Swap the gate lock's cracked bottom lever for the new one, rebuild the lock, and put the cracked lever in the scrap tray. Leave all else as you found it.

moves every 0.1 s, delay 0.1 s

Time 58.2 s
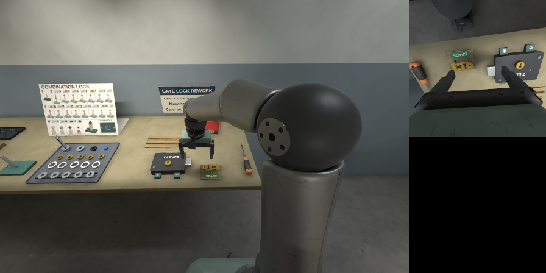C541 R493624360500600500400500502110e530527286

hold
R500498500
R500493500e500493500
R500486500e500485500
R500481500e500480500
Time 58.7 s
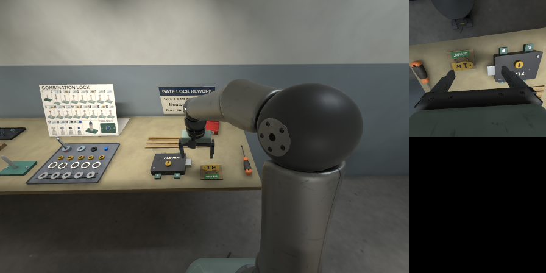C541 R493624360500600500400500502110e530528286

R500477500e500479499
R500474500e500479498
R500477500e500480499
R500480500e500480500
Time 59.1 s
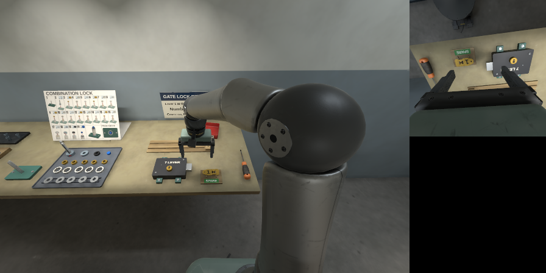C541 R493622360500600500400500502110e530528285

R500481500e500480501
R500481500e500480501
R500481500e500480501
R500480500e500479500
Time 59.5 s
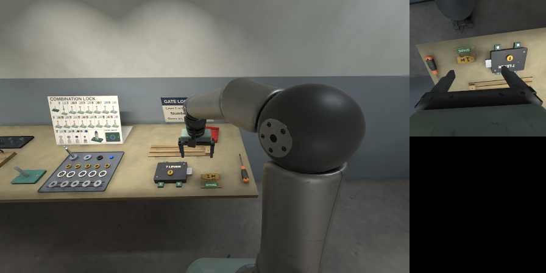C541 R493622360500600500400500502110e530528285

R500480500e500479500
R500479500e500479500
R500479500e500479500
R500482500e500480501
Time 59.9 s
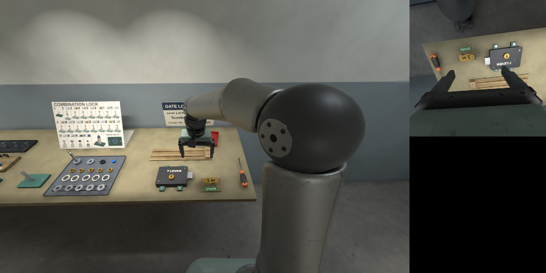C541 R493622360500600500400500502110e530527285

R500489500e499483503
R500496500
hold
hold
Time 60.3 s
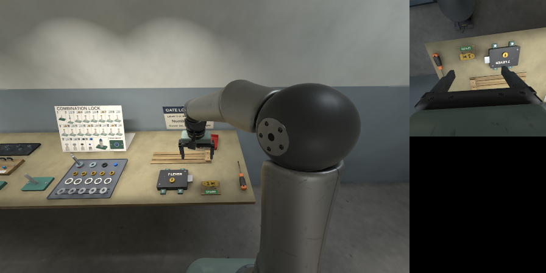C541 R493624360500600500400500502110e529527286

hold
hold
R516504503502500500494
R534510505504500500484
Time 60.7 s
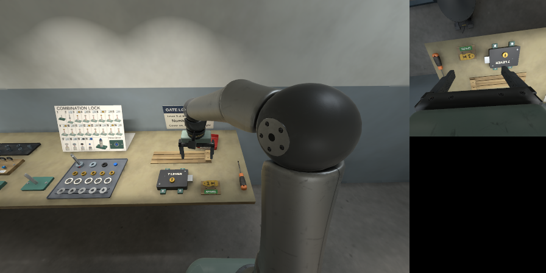C541 R494624360500600500400500502110e530527286

R548517506506499500500
R555523507507499500492
R557528505507499500500
R556532503506499500491
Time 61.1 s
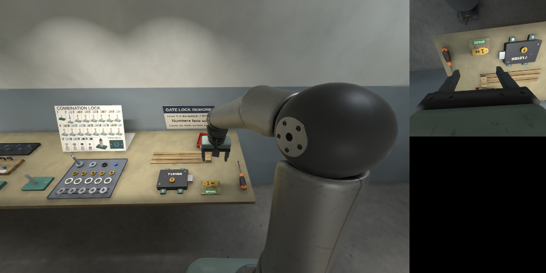C541 R516633362500600510400500501086e534526283

R552535501506500500500
R551538500506500500493
R548539498506499499500
R544539497506499499496
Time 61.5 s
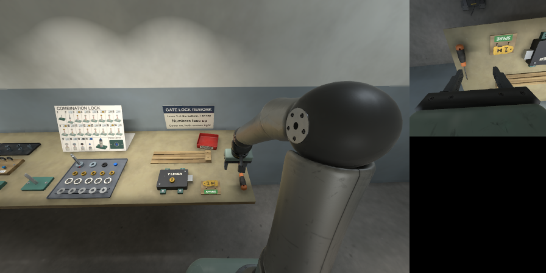C541 R541651362500598519400500499070e541528289

R535533497505500500500
R526525498503500500500
R514514499
R504504500501500500500
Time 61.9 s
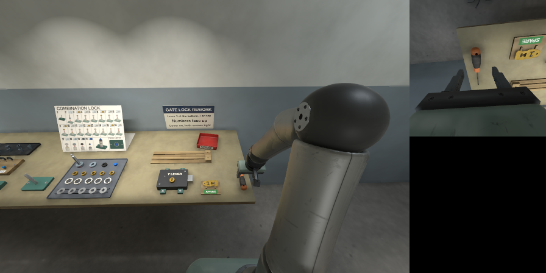C541 R553662361500597524400500499066e547531295

hold
hold
R500510503508501500495
R500520505518501500488
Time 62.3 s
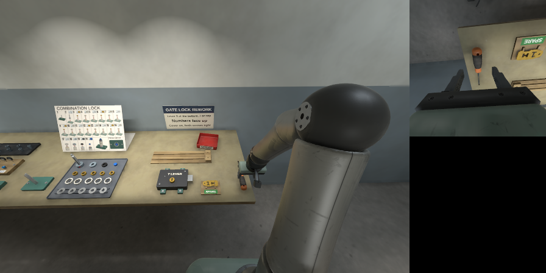C541 R553663362500596527400500499066e548531295

R501527506524502500500
R501529507526502500500e527525534
R499531505521501500500e523532541
R499531502513501500500e519534540
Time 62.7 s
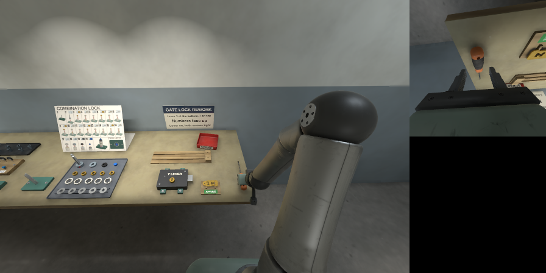C541 R553675364501582558400500501054e558538305

R500525501506501500500e513528530
R500517501502500500497
R500509500500500500497
R500503500500500500460
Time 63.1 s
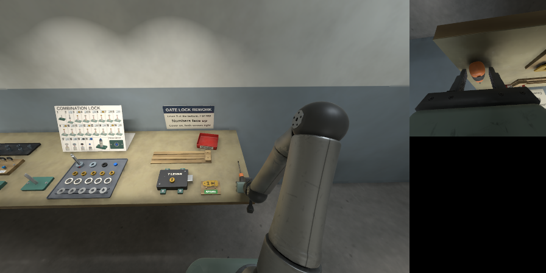C541 R553685365501577564400500502051e564551318

R500500500500500500460
R500500500500500500490
R500499500500500500490
R500499500500500500490
hold
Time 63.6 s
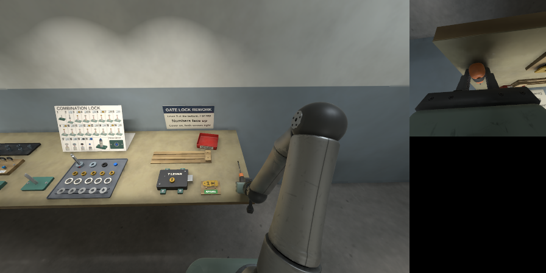C541 R553685365501577564400500502033e564550318

R500500500
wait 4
R500484500498498500500
R499467500494496500500
R497458498486493499500
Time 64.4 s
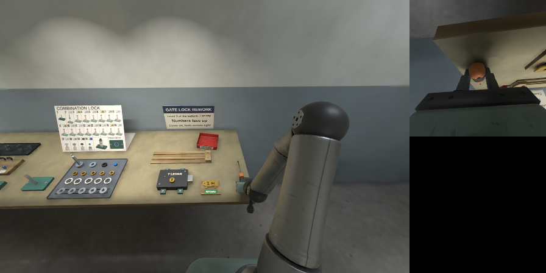C541 R553680365500579562400500500033e561543310

R497456498480490499500
R497454497477485497500
R498455495475478495500
R498459495475471493500e504494483
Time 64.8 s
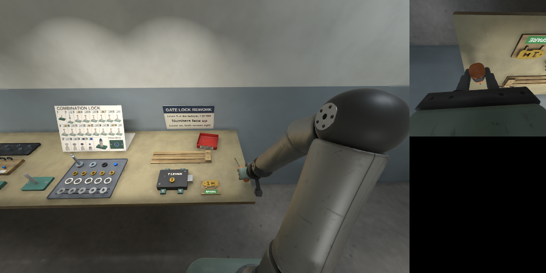C541 R552664364495592539401501485033e558532294

R498467496478466491500e500499498
R497473498482463490500
R499476498484462487500
R500479498486462485500
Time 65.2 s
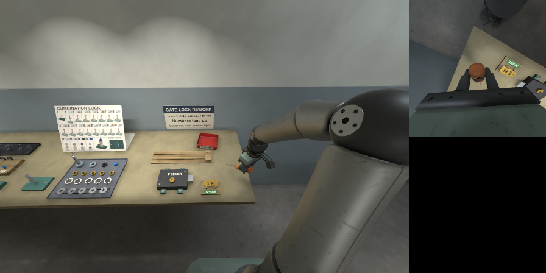C541 R551648362498600504420501440033e559531290

R499482498488463483500
R500485498490464480500
R499486498492464478500
R499490499495466475500
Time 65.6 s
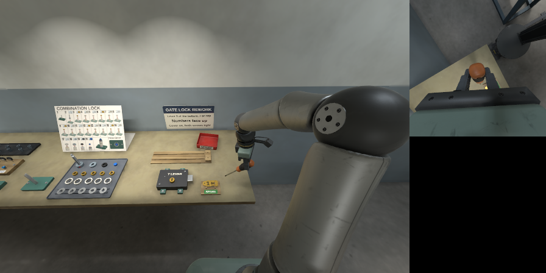C541 R551640361526596491466501406033e553531294

R500496499498471471500
R499503499500477469500
R498511499502484470500
R498516500504490477500e486518534
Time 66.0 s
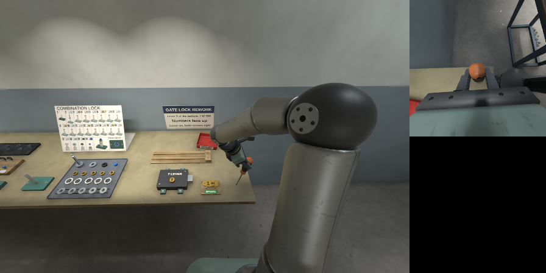C541 R551638360565576506510500401033e544532298

R498517500503496488500e494516526
R500516499
R500513499
R500508500
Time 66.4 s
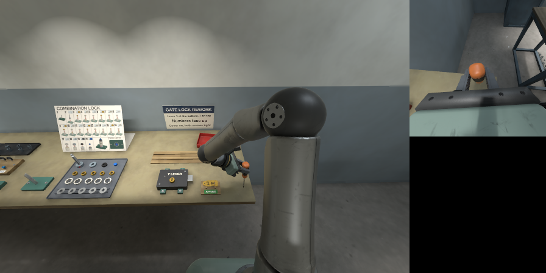C541 R550645360579560515519500402033e540538309

hold
R501506500499500505500
R502507500497500512500
R501508500496500518500
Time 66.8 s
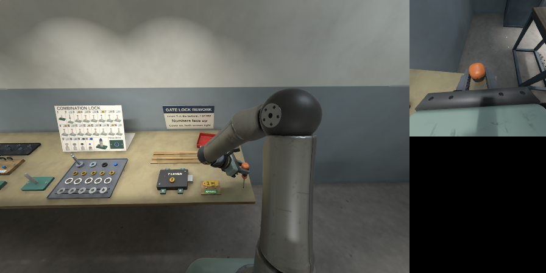C541 R550646360578561515519500402033e542538308

R500508499495500522500
R500508499495500523500
R501508499495500523500
R500508499494500523500
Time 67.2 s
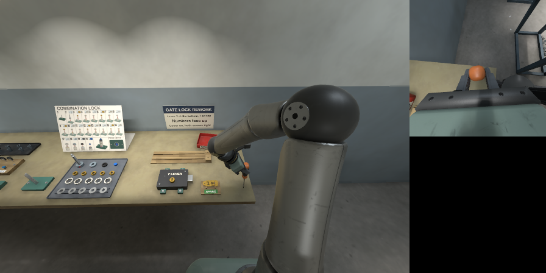C541 R551646361557581512519500402032e548533298

R500508498494501523500
R500508499495501523500
R499508500496500523500
R499508500496500522500
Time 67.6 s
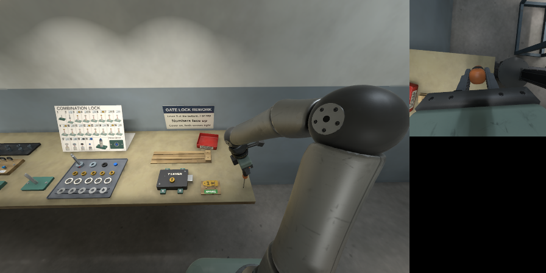C541 R551647360530595505519499402032e556531293

R499508500496500521500
R499508500497500517500
hold
R498501500499500505500e510502500
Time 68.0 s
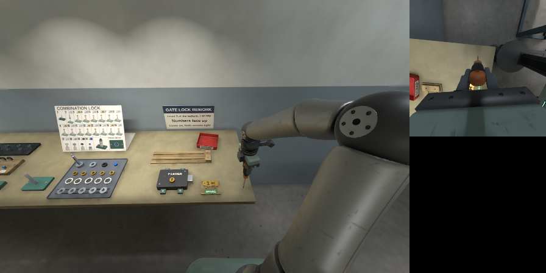C541 R551647360509600501519500402032e562532291

R498487500
R494473502500505502500
R479468506500514501500
R464475510500523500500
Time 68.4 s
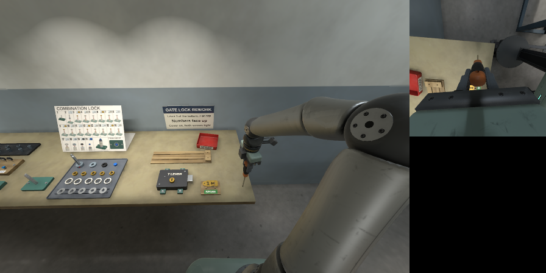C541 R549641360504600500516500401031e562531288

R453487513500531500500
R446495515501536501500
R444499516501537501500
R444499515501538501500
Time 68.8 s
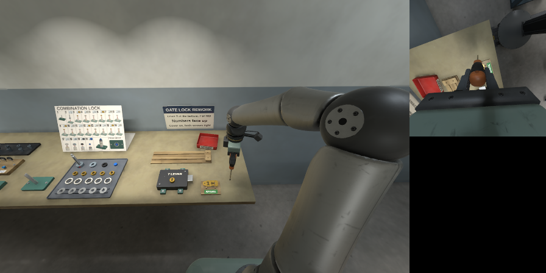C541 R527634367503600499466500406031e552532295

R444498515501538501500
R444498515501538501500
R444498516501538501500e476513524
R444498516501537501500
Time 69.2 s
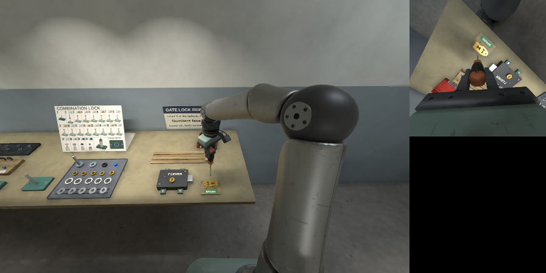C541 R502634373502600498420500440031e542536306

R445499516501537501500
R448499514501535500500
R458499511501529500500
R471499508501520500500
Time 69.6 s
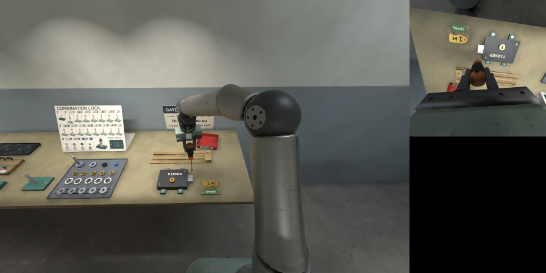C541 R481633379501600499401500484031e531541312

R487499503501510500500
R497499501
hold
hold
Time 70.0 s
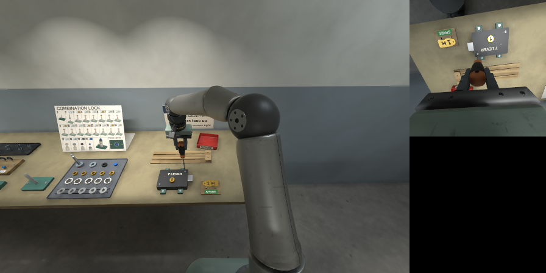C541 R473633381501600500400501503031e526544314

R501506501499500501500
R501511502
R501512502499500500500
R500510500
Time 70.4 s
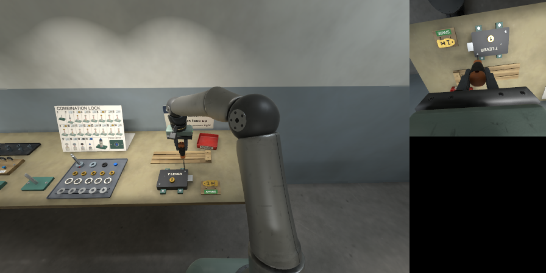C541 R474635382500600499400500503031e526545316

R500509500
R500508500500496500500
R499505500500476500500
R499505500500454500500e511507510
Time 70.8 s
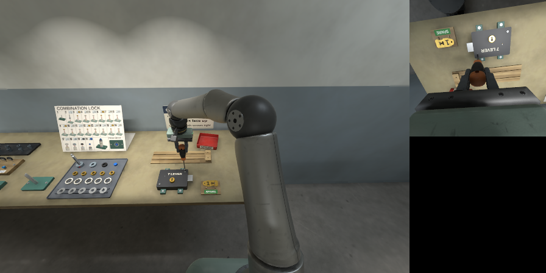C541 R474638382500600499400500496031e526546318

R499505500499444500500
R500505500499443501500
R500505499500442501500
R500505499500442500500
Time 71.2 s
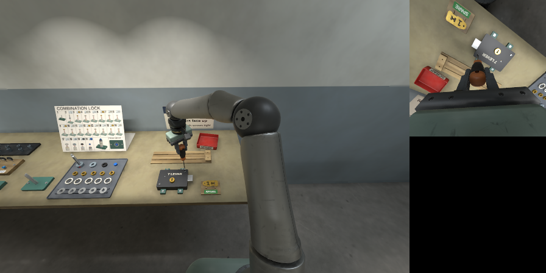C541 R473638382501600499428500431031e530548321

R500505499500442500500e515510511
R501505500500442500500
R502505500500442500500
R501505500500443500500
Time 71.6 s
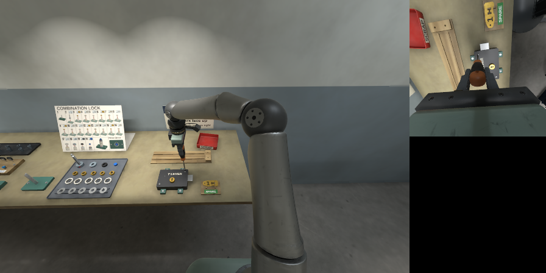C541 R473638382502600500507500400031e536551324

R501505500500442500500
R502505500500442500500e517513511
R502505500500443500500e518514511
R502505500500443500500e517515511
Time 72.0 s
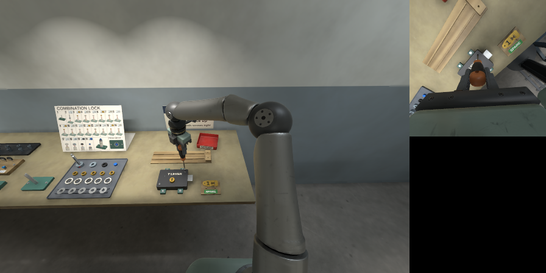C541 R473638381501600501580500441031e542556328

R502505501500442500500
R502505501500442500500
R502505501500442501500
R501505501500446501500
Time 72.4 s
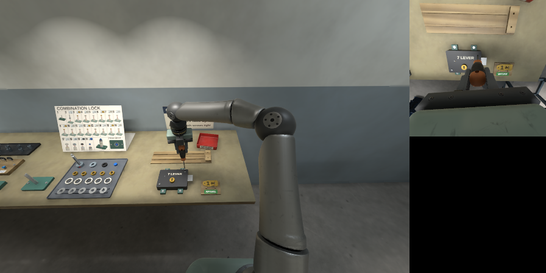C541 R474638381500600501597500523031e548562332

R501505501500466500500
R500505501
hold
hold
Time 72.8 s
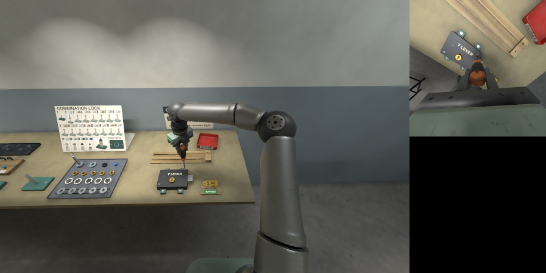C541 R474638381499600501574500568031e551566335

R500499500501502500500e503501500
R500494500501507500500e502498498
R500493500500517501500e498492495
R500497499500529501500e495489494
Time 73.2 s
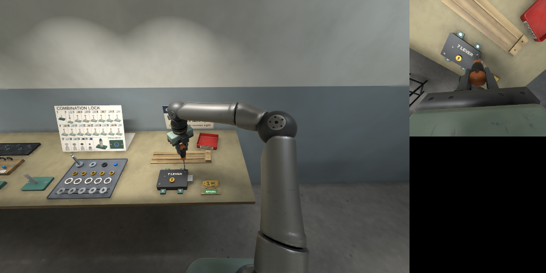C541 R474636381498600501582501557031e551564333

R499500499500543500500
R498500500500553500500
R499500500500557500500
R500500500500559500500e486487491
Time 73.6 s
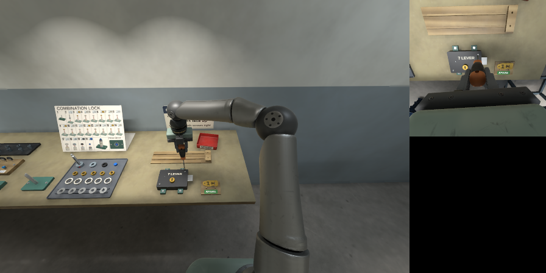C541 R474637381500600502599501486031e546558329

R499500500500558499500
R499500501500558500500
R499499501500559500500
R500499501500559500500
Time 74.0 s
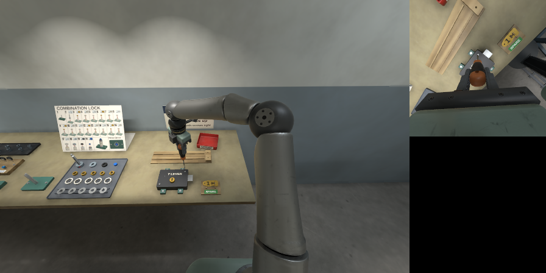C541 R473637381501600501560500420031e541554326

R499500501500558500500e487493493
R500500501500558500500
R501500501500559500500
R500499501500559500500
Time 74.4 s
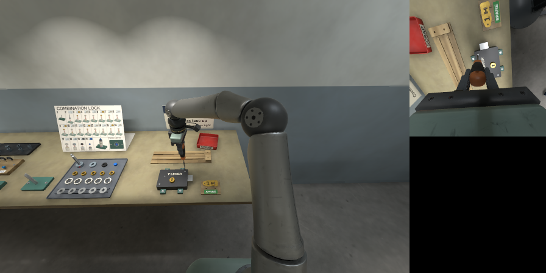C541 R473637382502600500465500406031e533549321

R500500501500558500500
R501500501500559500500e490495494
R501500500500559500500
R502500500500558500500
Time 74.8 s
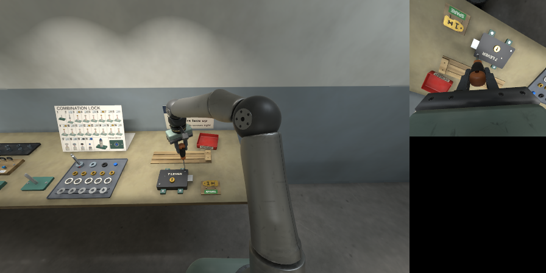C541 R474637382501600498409500459031e529547319

R501500500500559500500
R501500500500559500500
R501499500500558500500
R501499499500558500500
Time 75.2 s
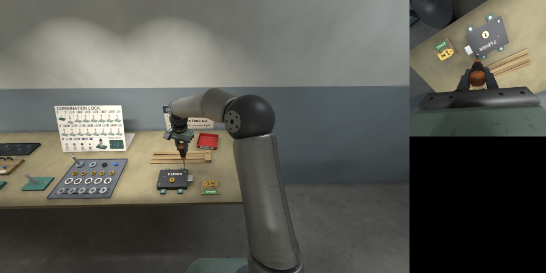C541 R474637382499600498411500546031e524545315

R501500499500558500500
R500500499500558500500e492496492
R500500498500559500500
R500500498500559500500
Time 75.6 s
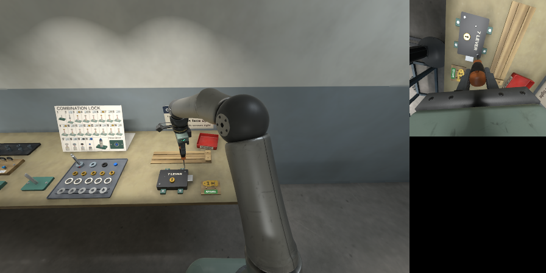C541 R474637381498600499491500600031e518542310

R499499499500558500500
R500500500500556500500
R500505499500543500500
R500510499500523499500
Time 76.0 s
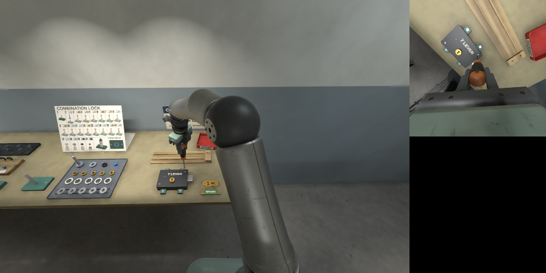C541 R474638381498600501565501576031e513542307

R500508500500488499500
R501505501500457500500
R501505501500443500500e516503511
R501505501500440500500
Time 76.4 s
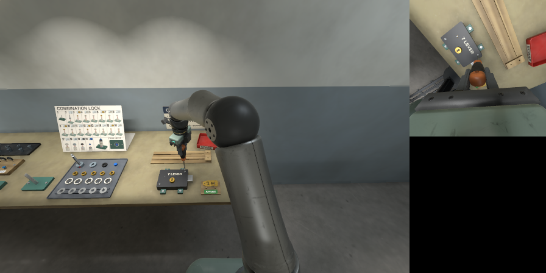C541 R474638381498600500534500594031e514542308

R501505502500440500500
R500505502500440500500
R500505502500440500500
R500505501500439500500
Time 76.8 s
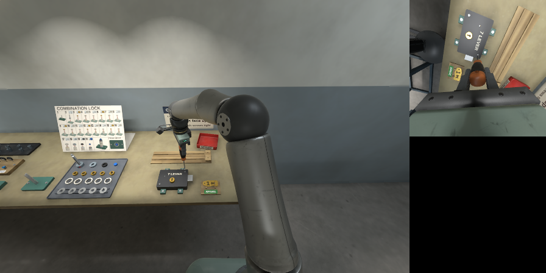C541 R474638382499600499439500579031e521544314

R499505501500439500500
R499505501500440500500e514508512
R499505501500440501500
R500505501500440501500
